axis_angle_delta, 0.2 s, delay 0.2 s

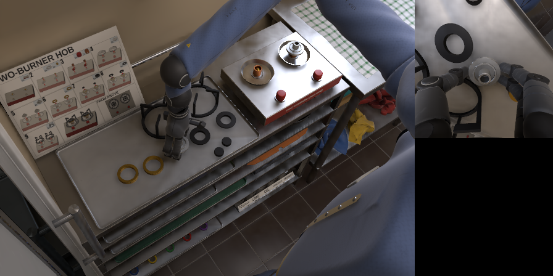R 681 -30 28, 0 1 -100, -42 91 0, 62, tips 0 -43 177, 15 42 178, -15 42 178. Base. Camera 143 457 1229, 34 -40 -85, -71 -70 4

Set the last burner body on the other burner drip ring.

position: -0.1 0.0 0.2; gripper: 4.4; thumb: 0.0 1.8 -0.3; index: 0.0 -1.4 -0.2; middle: 0.0 -1.4 -0.2
base: 0.0 0.0 0.0
